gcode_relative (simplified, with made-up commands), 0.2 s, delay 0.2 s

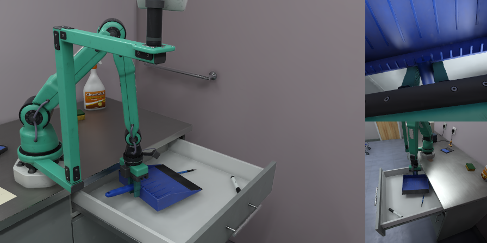R 232 -186 52, 2 -1 -100, -14 -99 1, 22. Camera -476 -976 758, 71 59 -38, 65 -76 5

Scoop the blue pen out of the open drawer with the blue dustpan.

G91 G1 X-1.5 Y1.3 Z-0.2 A0.0 B-0.3 C1.9 S0.0
